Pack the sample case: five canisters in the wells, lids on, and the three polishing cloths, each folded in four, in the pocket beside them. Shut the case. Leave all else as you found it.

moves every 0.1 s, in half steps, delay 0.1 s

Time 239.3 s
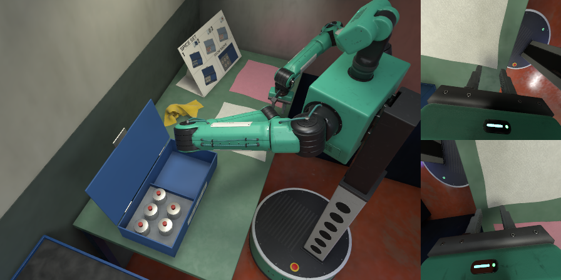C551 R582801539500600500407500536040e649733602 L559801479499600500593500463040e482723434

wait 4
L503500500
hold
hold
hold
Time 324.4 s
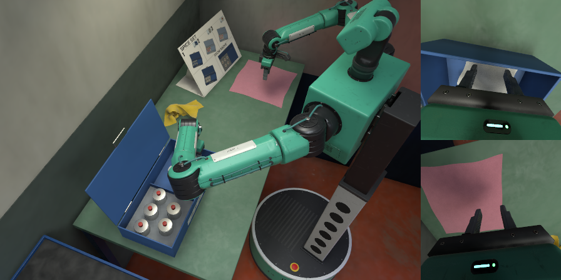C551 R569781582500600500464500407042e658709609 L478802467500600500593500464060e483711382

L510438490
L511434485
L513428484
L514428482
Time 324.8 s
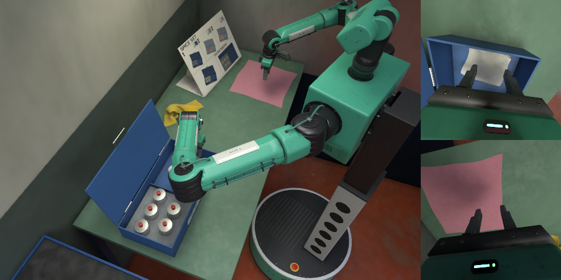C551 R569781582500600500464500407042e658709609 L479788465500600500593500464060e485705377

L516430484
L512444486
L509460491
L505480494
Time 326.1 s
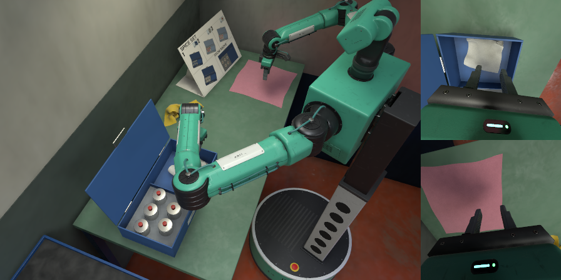C551 R569781582500600500464500407042e658709609 L481774460500600500587500451042e488701369

L494504487500532500500e500494497
L494504487501532502500
L493504490501534502500
L495504489500534500500
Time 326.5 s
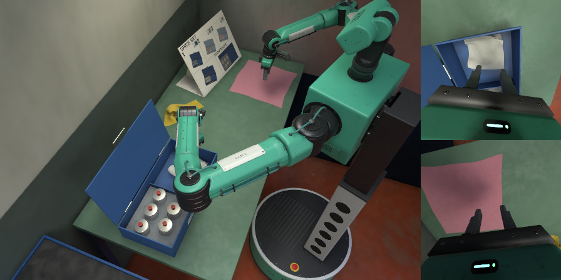C551 R569781582500600500464500407042e658709609 L479775458500600500575500433042e489700367

L494504487500534500500
L494504487500532500500
L492504489500534500500
L492504489500534500500
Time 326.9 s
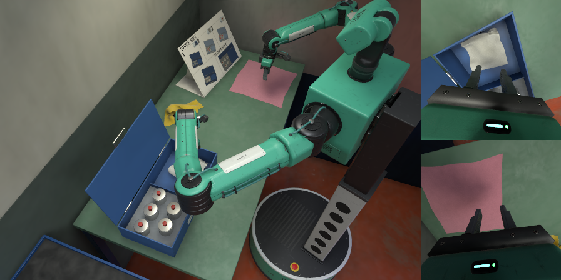C551 R569781582500600500464500407042e658709609 L477777455500600500552500415042e490701365

L494504487500532500500
L495504489500532500500
L493504490500534500500
L492504489500534500500
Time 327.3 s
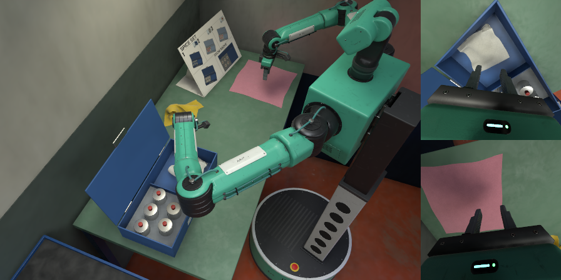C551 R569781582500600500464500407042e658709609 L475778453500600500532500405042e491701364

L494504487500532500500
L494504487500532500500
L494504487500534500500e500494500
L492504489500534500500
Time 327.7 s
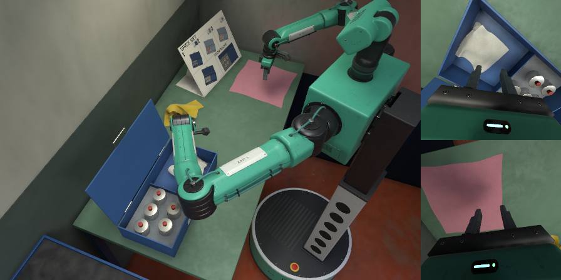C551 R569781582500600500464500407042e658709609 L473780450500600500504500400042e492701362

L493504490501532502500
L495506489500534500500
L494504487500534500500
L494504487500532500500
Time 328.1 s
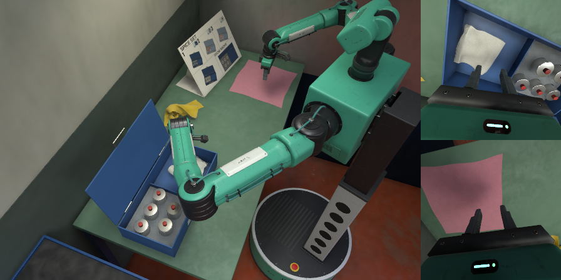C551 R569781582500600500464500407042e658709609 L471781448500600500478500402042e493701361

L494504487500534500500
L492504489500534500500
L492504489500532500500
L493502490501532502500
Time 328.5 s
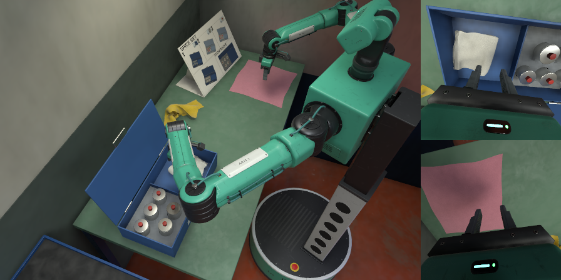C551 R569781582500600501464500407042e658709609 L469782445500600500454500411042e494701360

L495502489501530502500
L496502491498526501500
L498502494498518501500
L500500497500510500500
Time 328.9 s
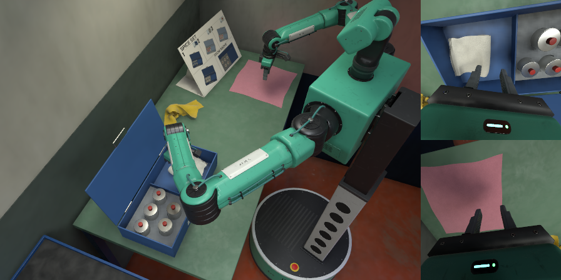C551 R569781582500600501464500407042e658709609 L467783443500600500438500422042e495701358

L500498497
hold
hold
hold
L504508502500498500503
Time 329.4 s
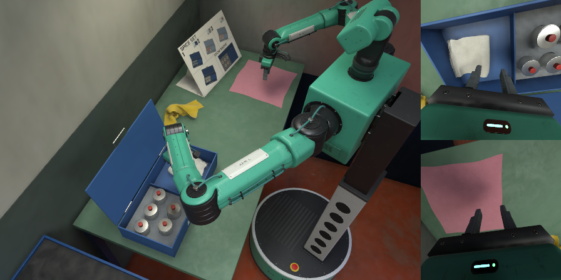C551 R569781582500600501464500407042e658709609 L467784443500600500434500425042e495701358

L505522504502496499500
L505536507503492498500
L506544508503490498500
L508550511505490497500e486510522
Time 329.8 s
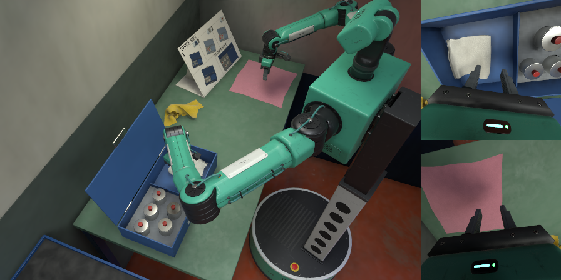C551 R569781582500600501464500407042e658709609 L467788444501600501437502422045e494702360

L508550511505488497500e486508522
L507546510504488499500
L506544508504490499500
L505536504503494498500
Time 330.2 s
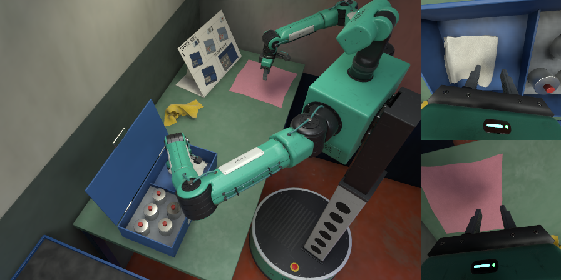C551 R569781582500600500464500407042e658709609 L468800446503600504444505417045e492704363

L504524502502496499500
L503516500
L503514500
L503512500
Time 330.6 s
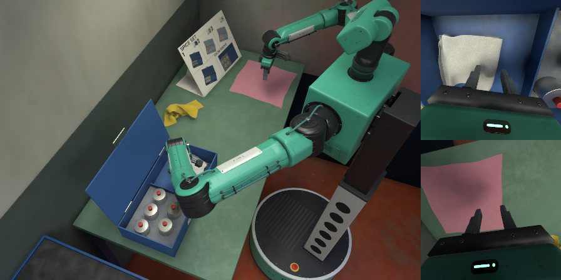C551 R569781582500600501464500407042e658709609 L469806447504600506447507415045e491707366

L502512499
L502512499
L503514500
L503514500
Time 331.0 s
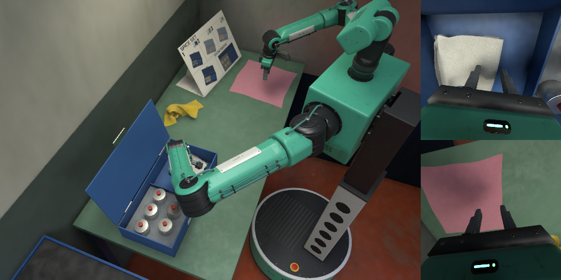C551 R569781582500600501464500407042e658709609 L469809447504600506447507416045e490708367

L502512499
L502508499
L502506499
hold
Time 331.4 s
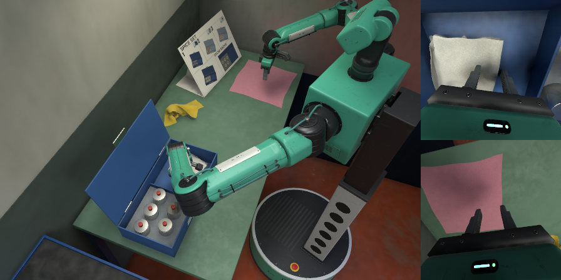C551 R569781582500600500464500407042e658709609 L469812447504600506447507416045e490709368

hold
hold
L503500500500500500495
L504500502500500500491
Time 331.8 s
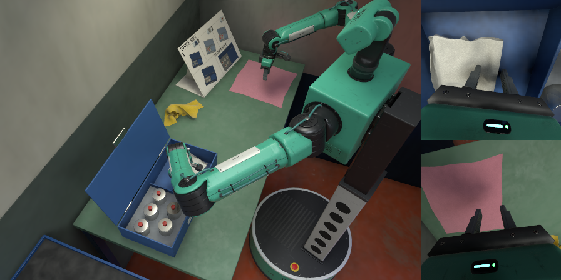C551 R569781582500600500464500407042e658709609 L469813447504600506447507416045e490709368

L505498504
L505498504500500500495
L505498504
L505498504502500499496
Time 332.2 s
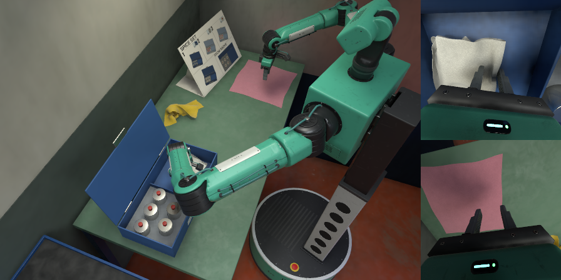C551 R569781582500600500464500407042e658709609 L469813448504600506447507416031e489709368

L505498504
L505500504500500500496
hold
L503498505500500500496
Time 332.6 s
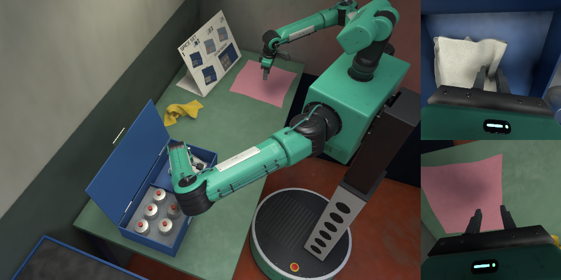C551 R569781582500600501464500407042e658709609 L470813448505600507447508416023e489709369

L503498505503500500500
L505500504503500500496
L505500504
L506498505500500500493
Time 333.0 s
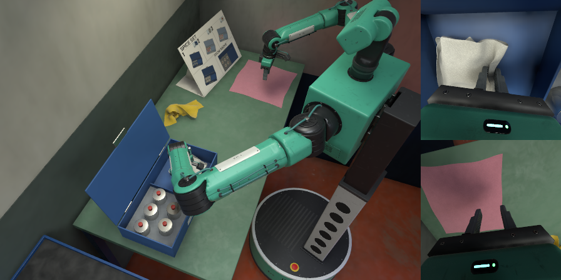C551 R569781582500600500464500407042e658709609 L470813449504600508447509416016e489709369

L507498507502500499500
L507498507502500499495
L506498505
L503498505502500499497
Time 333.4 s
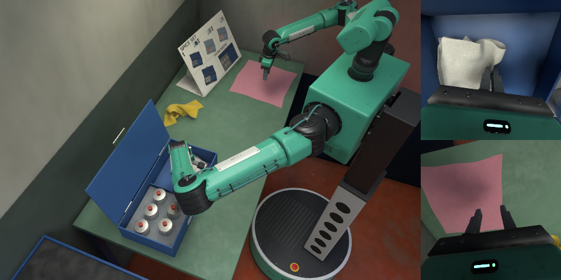C551 R569781582500600500464500407042e658709609 L471813450505600508447510416005e489710369

L502500503
hold
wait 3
L503496498
L502492496501498502500
